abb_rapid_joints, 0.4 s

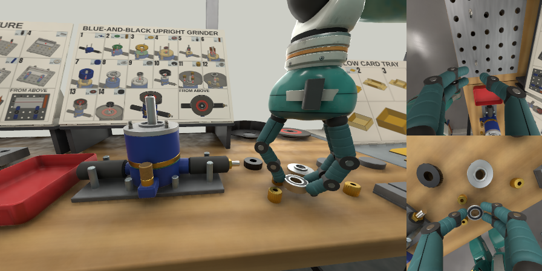R joints 94 70 -65 134 90 -90 -149, 365 -166 30, -2 -2 -100, -57 -82 3, 23, tips 0 -21 145, 12 19 146, -12 21 146. L joints 114 118 -74 113 -69 99 14, 373 452 195, 0 0 -100, 98 -17 0, 19, tips 0 19 145, 12 -18 146, -12 -18 147. Torso joints 395. Base. Head -6 16. Camera 190 -10 148, 96 -10 -27, -11 -99 0
T_ROB_R: MoveAbsJ [94.4,69.6,-65.0,134.0,89.9,-90.4,-149.2], vmax, fine, tool0;
T_ROB_R: g_MoveTo 23.3;
T_ROB_R: Set_thumb [0.0,-20.6,144.8];
T_ROB_R: Set_index [11.5,19.1,145.8];
T_ROB_R: Set_middle [-11.5,20.5,146.4];
T_ROB_L: MoveAbsJ [114.0,117.9,-74.0,113.2,-68.9,98.5,13.6], vmax, fine, tool0;
T_ROB_L: g_MoveTo 19.2;
T_ROB_L: Set_thumb [0.0,18.6,145.1];
T_ROB_L: Set_index [11.5,-17.7,146.5];
T_ROB_L: Set_middle [-11.5,-17.7,146.7];
Set_torso [394.8];
Set_base [0.0,0.0,0.0];
Set_head [-6.1,15.8];

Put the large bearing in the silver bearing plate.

T_ROB_R: MoveAbsJ [96.1,70.1,-63.5,134.0,92.6,-91.5,-149.2], vmax, fine, tool0;
T_ROB_R: g_MoveTo 8.3;
T_ROB_R: Set_thumb [0.0,-7.1,139.5];
T_ROB_R: Set_index [11.5,10.1,143.1];
T_ROB_R: Set_middle [-11.5,7.6,142.5];
T_ROB_L: g_MoveTo 19.3;
T_ROB_L: Set_thumb [0.0,19.5,145.1];
T_ROB_L: Set_index [11.5,-18.5,146.5];
T_ROB_L: Set_middle [-11.5,-17.6,146.8];
Set_base [0.0,-0.1,0.0];
